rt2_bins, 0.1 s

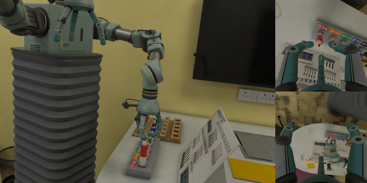R 377 -244 516, 0 0 -100, 0 100 0, 142, tips 0 -82 147, 71 41 147, -71 41 147. L 542 -23 169, 0 0 -100, -94 33 0, 47, tips 0 32 147, 27 -16 147, -27 -16 147. Base. Camera 957 -818 534, -50 84 -21, 85 52 9

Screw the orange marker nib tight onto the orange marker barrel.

0 128 128 128 128 128 128 0 128 128 128 128 128 128 128 128 128 121 145 132 128 128 161 170 128 128 128 128 128 128 128 128 128 128 128 128
